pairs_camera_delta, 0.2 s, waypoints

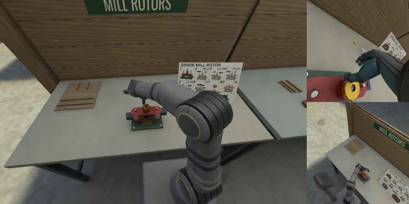R -30 -5 695, 0 67 74, 50 -64 58, 46, tips 24 11 104, 18 70 105, 3 69 105. Base. Head -6 49. Camera 669, 0 -66 -75

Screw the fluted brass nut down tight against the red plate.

position x=+18 y=+12 z=-7 rotation rx=-0.1 ry=-0.1 rz=-0.1 grip=-4 thumb thumb_x=-11 thumb_y=+4 thumb_z=+0 index index_x=+0 index_y=+1 index_z=+0 middle middle_x=+0 middle_y=+0 middle_z=+0 | base forward=+0 left=+0 turn_left=+0.0 | head pan=-0.2 tilt=-0.1
